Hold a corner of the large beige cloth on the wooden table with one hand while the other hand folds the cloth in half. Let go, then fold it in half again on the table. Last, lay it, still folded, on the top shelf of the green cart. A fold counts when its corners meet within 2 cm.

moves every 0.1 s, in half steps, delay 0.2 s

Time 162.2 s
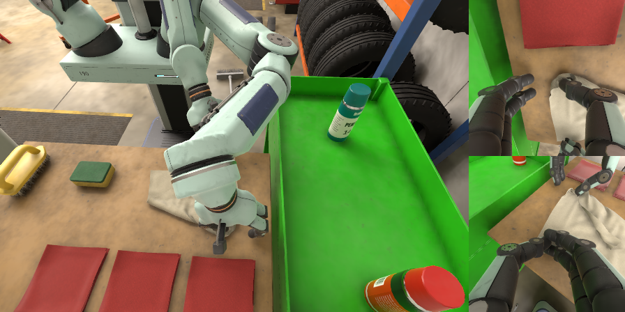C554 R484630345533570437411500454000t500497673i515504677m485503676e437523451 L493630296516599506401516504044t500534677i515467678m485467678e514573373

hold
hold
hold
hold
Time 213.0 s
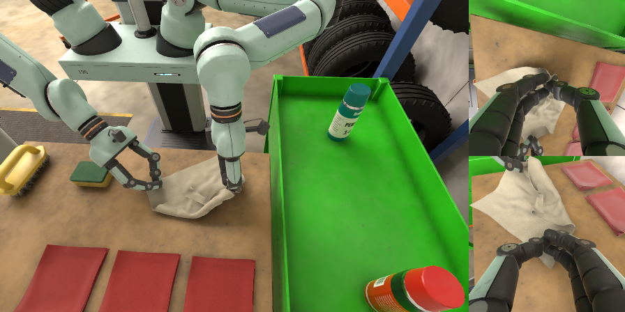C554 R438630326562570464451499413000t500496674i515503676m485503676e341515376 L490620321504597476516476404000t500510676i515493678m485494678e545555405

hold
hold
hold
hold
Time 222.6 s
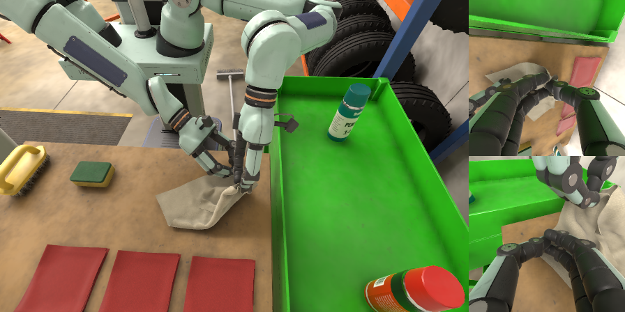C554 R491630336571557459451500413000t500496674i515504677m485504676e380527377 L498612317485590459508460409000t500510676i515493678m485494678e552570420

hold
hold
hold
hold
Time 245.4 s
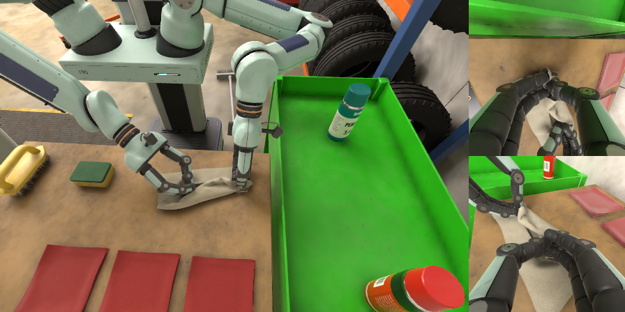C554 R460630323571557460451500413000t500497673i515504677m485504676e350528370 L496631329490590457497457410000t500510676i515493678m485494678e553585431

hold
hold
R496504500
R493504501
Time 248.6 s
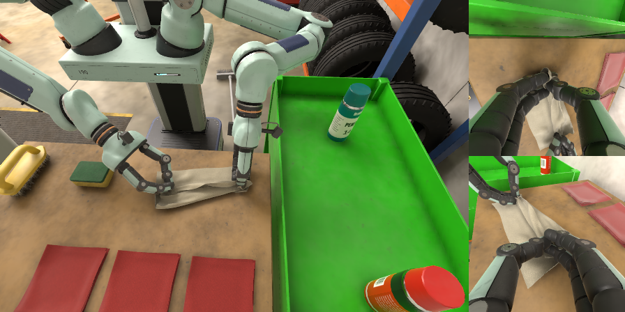C554 R447630324572557460451500413000t500497674i515504677m485503676e336528371 L496631329490590457497457410000t500510676i515493678m485494678e553585431

hold
hold
hold
hold
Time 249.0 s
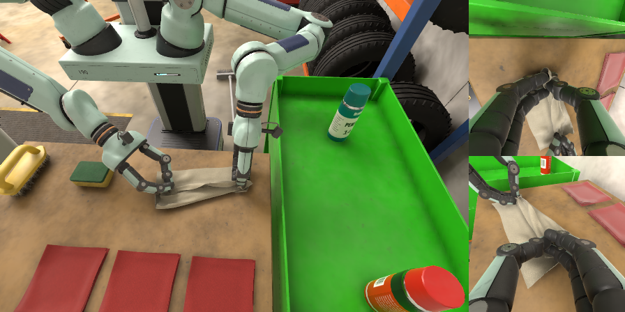C554 R447630324572557460451500413000t500497674i515504677m485503676e336528371 L496631329490590457497457410000t500510676i515493678m485494678e553585431

hold
hold
hold
hold
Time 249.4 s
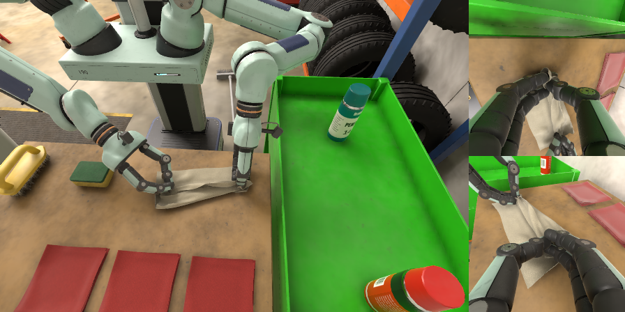C554 R447630324572557460451500413000t500497674i515504677m485503676e336528371 L496631329490590457497457410000t500510676i515493678m485494678e553585431

hold
hold
hold
hold
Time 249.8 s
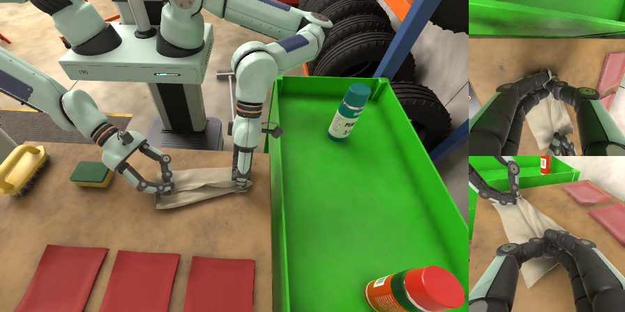C554 R447630324572557460451500413000t500497674i515504677m485503676e336528371 L496631329490590457497457410000t500510676i515493678m485494678e553585431

hold
hold
hold
hold
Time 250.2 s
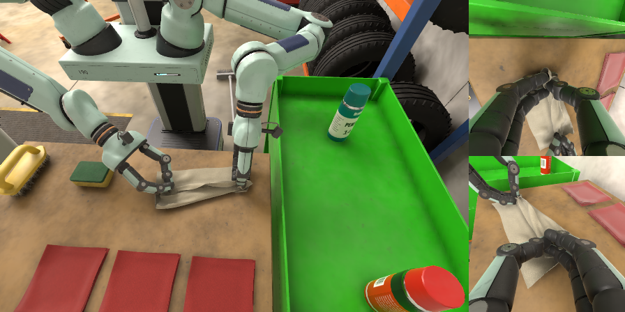C554 R447630324572557460451500413000t500497674i515504677m485503676e336528371 L496631329490590457497457410000t500510676i515493678m485494678e553585431

hold
hold
hold
hold
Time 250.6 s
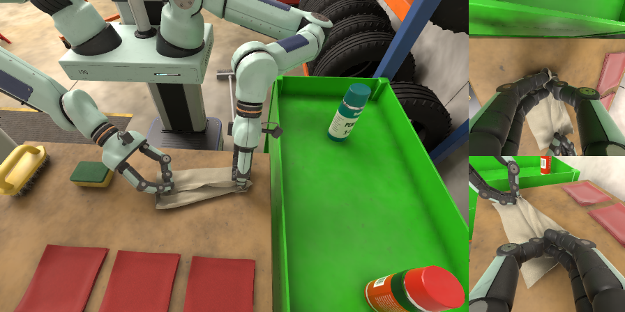C554 R447630324572557460451500413000t500497674i515504677m485503676e336528371 L496631329490590457497457410000t500510676i515493678m485494678e553585431

hold
hold
hold
R497498501
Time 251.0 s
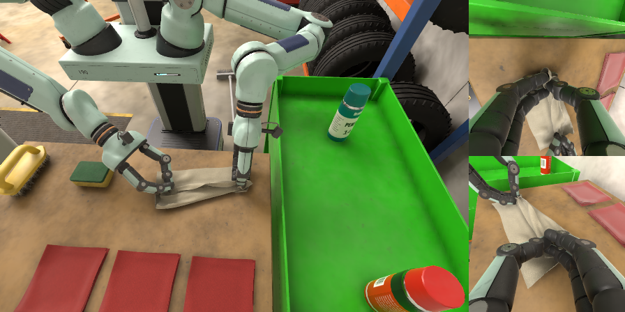C554 R447630324572557460451500413000t500497674i515504677m485503676e336528371 L496631329490590457497457410000t500510676i515493678m485494678e553585431

R497494503
R499484508
R502476516
R512476527
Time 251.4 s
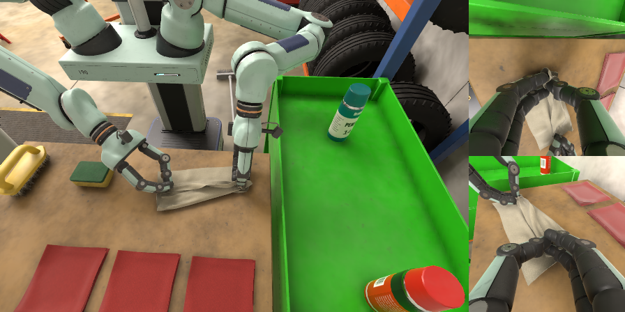C554 R446629325571557460451500413000t500497674i515504677m485503676e336527371 L496631329490590457497457410000t500510676i515493678m485494678e553585431

R523480534
R538488538
R550492537
R563500527t500516491i500485493m500486493
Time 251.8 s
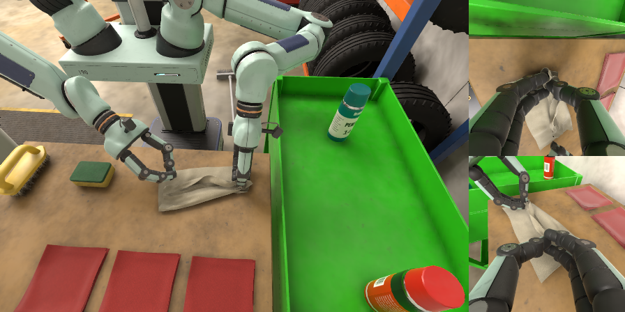C554 R449624331571557460451500413000t500497674i515504677m485503676e338522373 L496631329490590457497457410000t500510676i515493678m485494678e553585431

R572504515t500510495i500490496m500491496
R577508509t500505498i500495498m500495498
R576508506t500499500i500499500m500500499
R576510506t500496501i500502501m500503501
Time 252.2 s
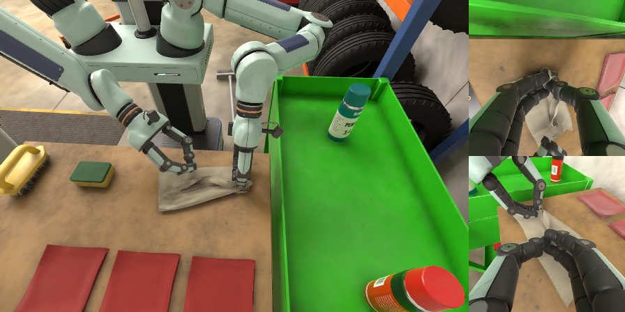C554 R461624336571557460451500413000t500496674i515504677m485504677e351520373 L496631329490590457497457410000t500510676i515493678m485494678e553585431

R570510504
R555512504i500501500
R535514504m500501500
R514518502 L499500497
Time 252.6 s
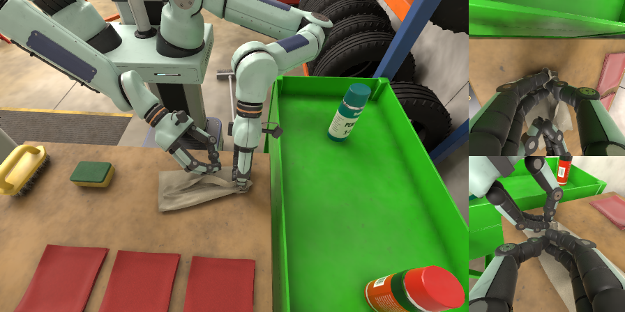C554 R478627337571558460451500413000t500493675i515506678m485506678e366523374 L496631329490590457497457410000t500510676i515493678m485494678e553585431

R504518500m500499500 L500498496
R501514498 L499490493
R500510500t500504498i500496498m500496498 L498482490
R499510502t500515493i500488494m500488495 L499476487500498500500
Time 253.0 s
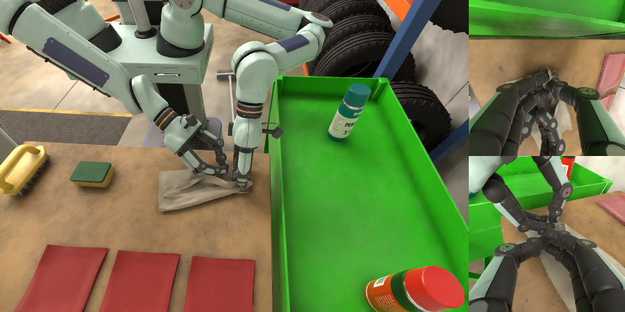C554 R482630337571557460451500413000t500493675i515506678m485506677e371526374 L496631329490590457497457410000t500510676i515493678m485494678e553584431

Rt500524487i500481490m500481491 L501476483e499480482
Rt500523487i500481490m500481491 L501474483500498500500e497482481
Ri500481490m500481490 L499474482e496480479
L501476478500496500500e495478476
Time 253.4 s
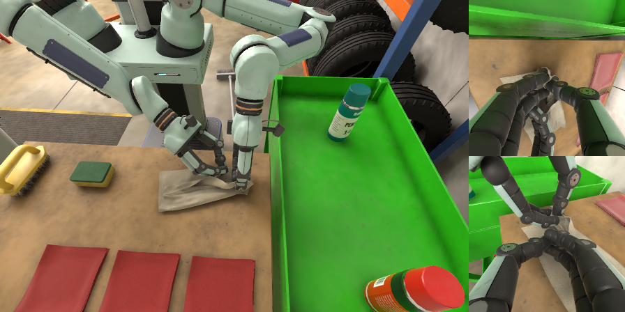C554 R482630337571557459451500413000t500496674i515504677m485504677e371527374 L496626326490590457498457410000t500510676i515493678m485494678e553580428

Rt500522487i500481490m500480490 L499480476502494501500e494478473
L499484471503494499500e492478468
L501488468501492498500e490480467
L500490465501490498500e487480464
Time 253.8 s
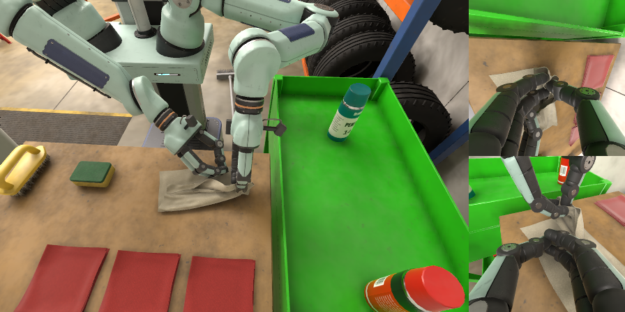C554 R482630337571557459450500413000t500497674i515504677m485504676e371527374 L496621321491590458501458409000t500510676i515493678m485494678e552576423

L500490465503490499500e487478464
L499492467503492499500e486482466
L498494469503492499500e485484465
L500500470503492497500e483488464
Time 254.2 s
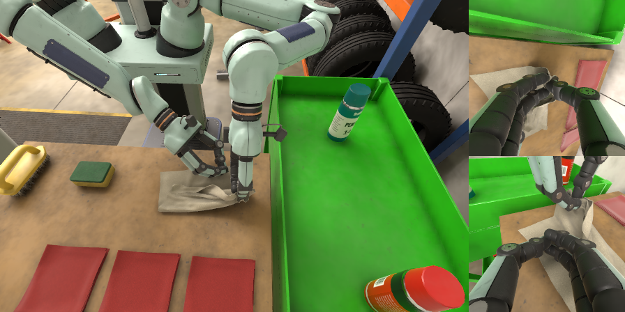C554 R482630337571557459451500413000t500497674i515504677m485504676e371527374 L496619314495591459507459409000t500510676i515493678m485494678e549571415

L499504471505494498500
L498506473504494500500
L500508474504494500500
L498508475505494498500
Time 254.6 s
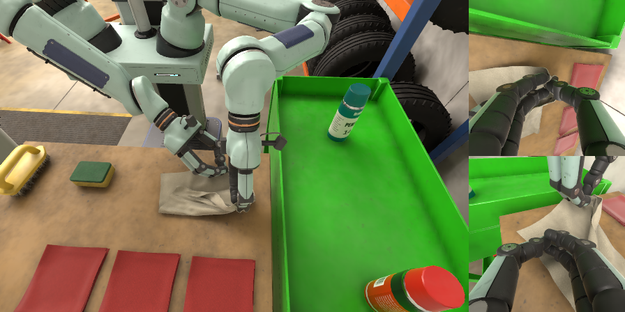C554 R482630337571557459450500413000t500497674i515504677m485504676e371527374 L496619308498592462511462408000t500510676i515493678m485494678e546569408

L499508476505494498500
L499506482e488500482
L500504489500498500500e493506491
L500502496500498500500e497506497
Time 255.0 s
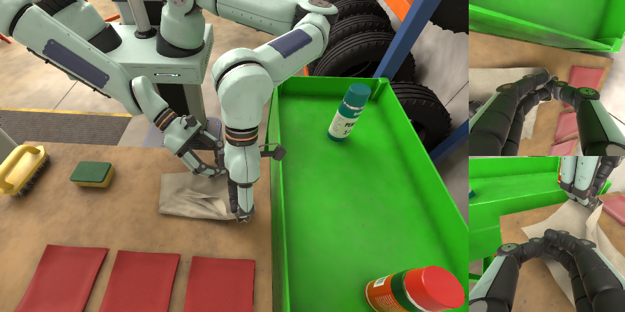C554 R482630337571557459450500413000t500497674i515504677m485504676e371527374 L496621303500594465515466407000t500510676i515493678m485494678e543566402

hold
hold
hold
L502500501496502500500
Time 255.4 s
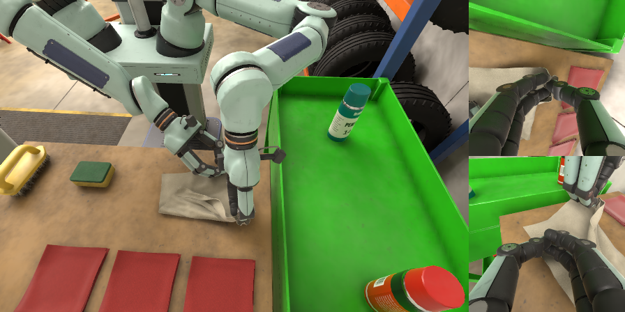C554 R482630337571557459451500413000t500497674i515504677m485504676e371527374 L496621302501594466516466407000t500510676i515493678m485494678e542567401

L500500504491506501500
L500502511484510502500
L496502514478512501500
L497504516473514502500e524566560
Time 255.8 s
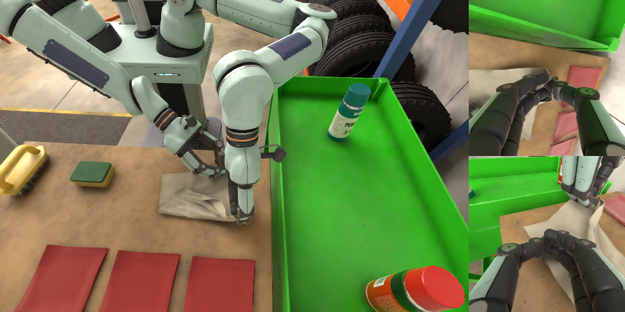C554 R482630337571557459451500413000t500497674i515504677m485504676e371527374 L496621302500593463514463408000t500510676i515493678m485494678e543569402

L499502517471516503500e518580564
L501504518471514503500
L501504518472514503500
L502506520475514502500
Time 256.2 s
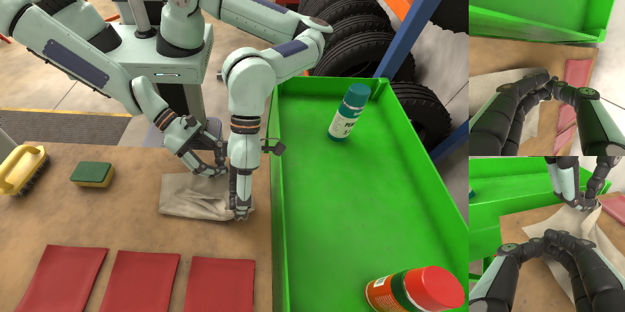C554 R482630337571557459451500413000t500497674i515504677m485504676e371527374 L495621305494585447505447415000t500510676i515493678m485494678e547581414

L504508521477512503500e498572566
L504508521479510504500e490574563
L505510519481510503500
L505510519484508502500
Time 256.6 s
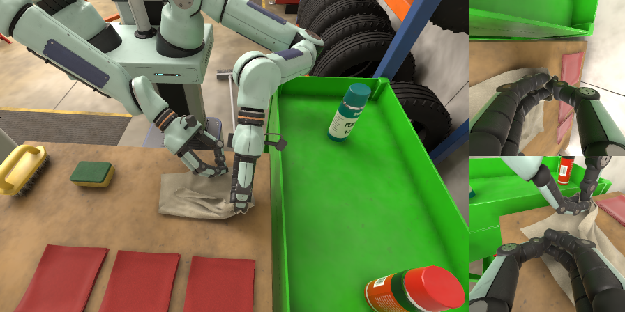C554 R482630337571557459451500413000t500497674i515504677m485504676e371527374 L495622309487572432498431428000t500510676i515493677m485494678e548596428

L504510517488506502500
L500510515495506502500
L501510513497504501500
L501510513500504500500
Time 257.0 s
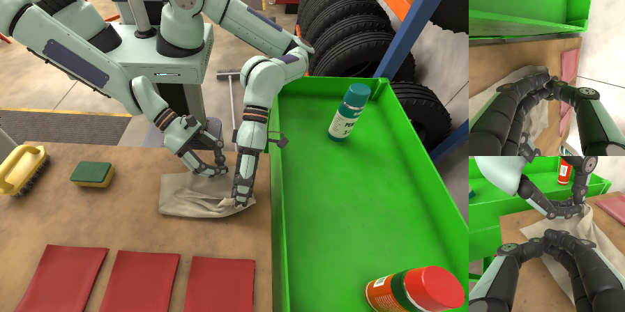C554 R482630337571557459451500413000t500497674i515504677m485504676e371527374 L496624313482565426495424435000t500510676i515493677m485494678e546607439

L502510512
L501508509500502500500
L499506506e496510509
Le497508503
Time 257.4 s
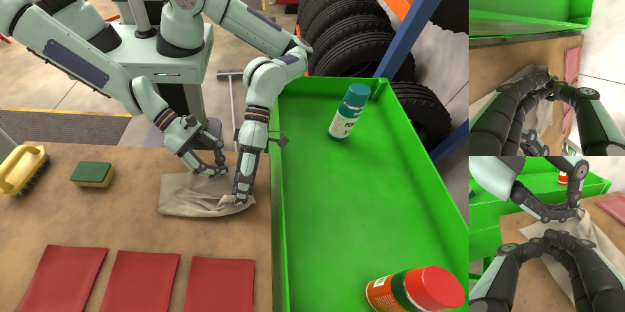C554 R482630337571557459451500413000t500497674i515504677m485504676e371527374 L496626316480564426494424435000t500510676i515493677m485494678e546608443

hold
hold
hold
hold
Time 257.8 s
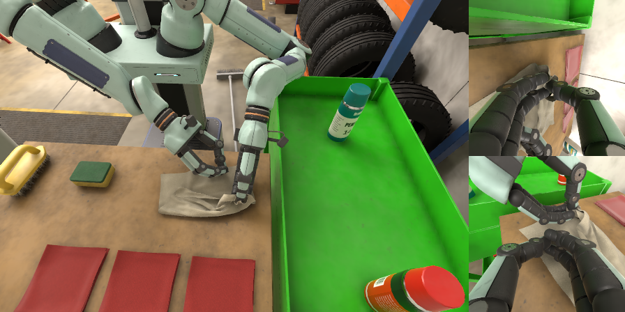C554 R482630337571557459451500413000t500497674i515504677m485504676e371527374 L496626316480564426494424436000t500510676i515493677m485494678e546610444

hold
hold
hold
hold
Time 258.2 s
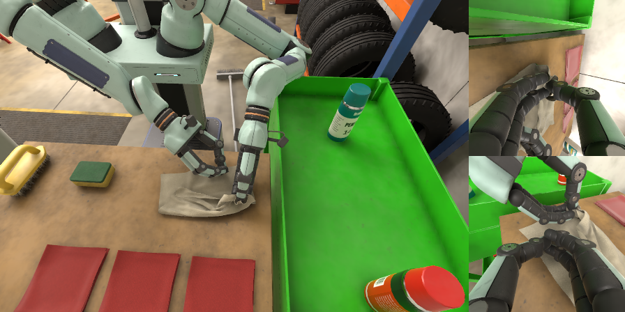C554 R482630337571557459451500413000t500497674i515504677m485504676e371527374 L496626316480564426494424436000t500510676i515493677m485494678e546609444

hold
hold
hold
hold
